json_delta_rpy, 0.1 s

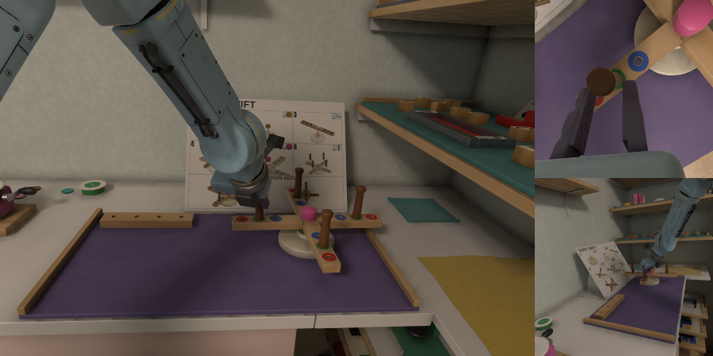R 530 -349 119, 53 -30 -79, -43 -90 6, 29. Camera -78 -294 418, 92 -9 -38, -8 -100 5

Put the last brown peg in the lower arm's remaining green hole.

{"arm": {"position": {"x": -11.1, "y": 6.0, "z": 15.6}}}
